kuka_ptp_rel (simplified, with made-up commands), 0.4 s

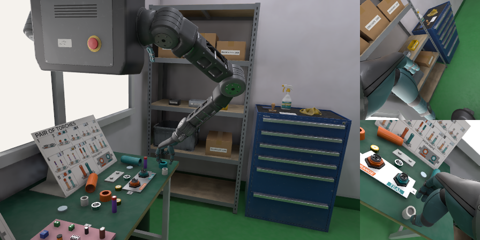R joints 50 46 -105 88 104 -23 -72, 360 -154 73, 1 0 -100, 1 100 0, 41, tips 15 18 124, 24 75 125, 6 74 125, -10 40 66. L joints 62 -5 -6 73 19 -101 -18, 681 98 589, 0 1 -100, -82 58 0, 96, tips 15 12 123, 21 -106 124, 4 -106 125, -13 -107 122. Torso joints 555. Base. Camera -742 -505 563, 94 24 -22, 26 -97 4

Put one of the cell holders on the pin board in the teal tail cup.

R: PTP_REL {A1 -5.49, A2 -3.59, A3 4.22, A4 -7.57, A5 4.24, A6 -1.43, A7 -8.30}
R: GRIP(41.0)
R: SET_index({index_x 0.0, index_y 0.4, index_z 0.0})
R: SET_middle({middle_x 0.0, middle_y 0.9, middle_z 0.0})
R: SET_ring({ring_x 0.0, ring_y 1.1, ring_z 0.0})
